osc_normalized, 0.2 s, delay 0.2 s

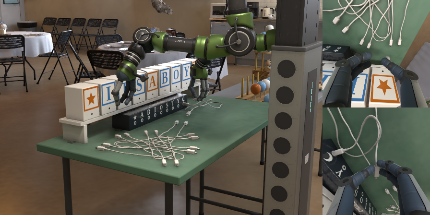R 364 -151 880, -2 8 -100, -98 20 3, 5, tips 0 -11 144, 12 10 146, -12 13 147. L 406 371 961, 25 0 -97, 0 100 0, 21, tips 0 20 145, 12 -18 146, -12 -18 146. Base. Camera -579 1659 1328, 52 -82 -24, -85 -53 -1

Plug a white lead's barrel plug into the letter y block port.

[0.096, -0.261, 0.055, -0.011, 0.003, -0.477, 1.00, 0.000, 0.000, 0.000, 0.000, 0.000, 0.000, 0.000, 0.000, 0.000, 0.000, 0.000, 0.000, 0.000, 0.000, 0.000, 0.66, 0.000, 0.000, 0.000, 0.000, 0.000, 0.000, 0.000, 0.000, 0.000, 0.000, 0.000, 0.000]
